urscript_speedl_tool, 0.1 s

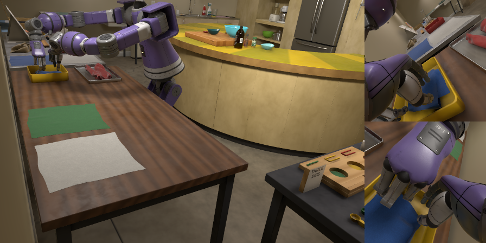R -747 454 1591, -15 97 17, 49 22 -84, 26, tips 15 26 124, 23 67 125, 6 67 125, -10 40 66. L -673 454 1627, -15 97 17, 51 22 -83, 27, tips 15 -26 124, 24 -68 125, 6 -68 125, -10 -40 66. Base. Camera 1409, 3 41 91, 100 -8 0

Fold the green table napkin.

speedl(in_tool([0.001, 0.009, -0.088, -0.16, 0.05, 0.34]), a=5) # right
rq_move(185) # right
set_thumb([0.000, 0.000, 0.000]) # right
set_index([0.000, 0.000, 0.000]) # right
set_middle([0.000, 0.000, 0.000]) # right
set_ring([0.000, 0.000, 0.000]) # right
speedl(in_tool([0.000, 0.081, -0.107, -0.16, -0.05, -0.27]), a=5) # left
rq_move(184) # left
set_thumb([0.000, 0.000, 0.000]) # left
set_index([0.000, 0.000, 0.000]) # left
set_middle([0.000, 0.000, 0.000]) # left
set_ring([0.000, 0.000, 0.000]) # left
set_base([0.000, 0.000, 0.00])
